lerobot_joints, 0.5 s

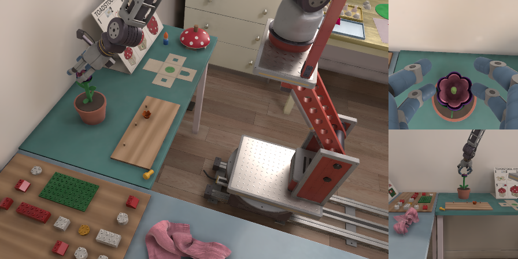R joints -37 55 93 72 -23 43, 801 374 235, 70 5 -71, 8 -100 1, 51, tips 18 -34 147, 18 34 147, -18 31 146, -18 -32 146. Torso joints 601. Camera 236 1086 938, 13 -64 -76, -95 -29 8
{"j1.pos": -36.6, "j2.pos": 55.2, "j3.pos": 92.7, "j4.pos": 71.8, "j5.pos": -23.2, "j6.pos": 43.4, "grip.pos": 41, "thumb_x.pos": 18.4, "thumb_y.pos": -33.9, "thumb_z.pos": 146.7, "index_x.pos": 18.4, "index_y.pos": 33.5, "index_z.pos": 146.6, "middle_x.pos": -18.4, "middle_y.pos": 31.3, "middle_z.pos": 145.6, "ring_x.pos": -18.4, "ring_y.pos": -31.8, "ring_z.pos": 146.0, "t1.pos": 601.0}

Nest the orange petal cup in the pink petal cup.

{"j1.pos": -37.0, "j2.pos": 53.2, "j3.pos": 96.5, "j4.pos": 67.1, "j5.pos": -23.5, "j6.pos": 47.8, "grip.pos": 41, "thumb_x.pos": 18.4, "thumb_y.pos": -34.2, "thumb_z.pos": 146.7, "index_x.pos": 18.4, "index_y.pos": 33.9, "index_z.pos": 146.6, "middle_x.pos": -18.4, "middle_y.pos": 33.9, "middle_z.pos": 146.5, "ring_x.pos": -18.4, "ring_y.pos": -34.2, "ring_z.pos": 146.7, "t1.pos": 601.0}
